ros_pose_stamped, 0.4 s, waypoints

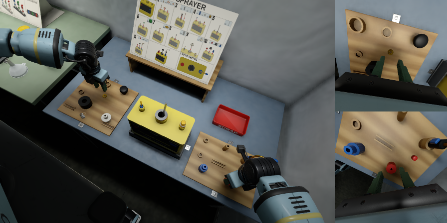R 442 -419 63, 0 0 -100, 76 -66 0, 45. L 509 279 80, -1 0 -100, 7 -100 0, 35. Base. Camera 222 -203 769, 43 19 -88, 49 -87 6
right_pose: {position: {x: 0.4415, y: -0.4189, z: 0.0627}, orientation: {x: -0.910, y: -0.415, z: 0.000, w: 0.001}}
right_gripper: {position: 0.0453}
left_pose: {position: {x: 0.5093, y: 0.2789, z: 0.0802}, orientation: {x: 0.999, y: 0.035, z: -0.005, w: 0.000}}
left_gripper: {position: 0.0350}
base: {forward: 0.0000, left: 0.0000, turn_left: 0.000}

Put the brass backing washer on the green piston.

left_pose: {position: {x: 0.5090, y: 0.2815, z: 0.0110}, orientation: {x: 0.999, y: 0.035, z: -0.003, w: 0.000}}
base: {forward: 0.0000, left: 0.0001, turn_left: 0.000}
